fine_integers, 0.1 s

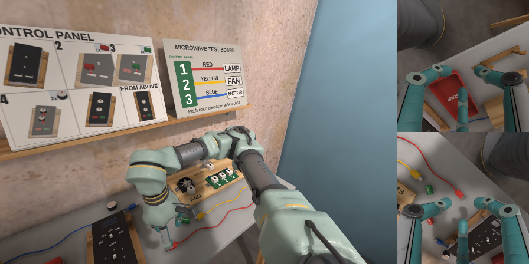R 371 -206 124, 0 -14 -99, 0 99 -14, 43, tips 0 -30 146, 25 15 147, -25 15 147. L 372 199 124, 1 13 -99, 4 99 13, 43, tips 0 30 147, 25 -15 146, -26 -15 147. Base. Head -43 23. Camera 94 -63 566, 67 -62 -40, -68 -73 0
37068,-20614,12391,-17,31295,-2209,4258,0,-2968,14639,2521,1451,14673,-2522,1451,14673,37244,19894,12404,692,31304,2080,4302,0,2959,14682,2548,-1464,14649,-2551,-1492,14652,0,0,0,-7493,4100

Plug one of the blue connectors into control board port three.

37085,-20607,12369,-16,31297,-2199,4305,0,-2989,14643,2608,1513,14612,-2608,1513,14612,37047,20325,12285,-11,31364,2155,4305,0,2955,14686,2647,-1478,14667,-2560,-1567,14667,0,0,0,-7478,4121
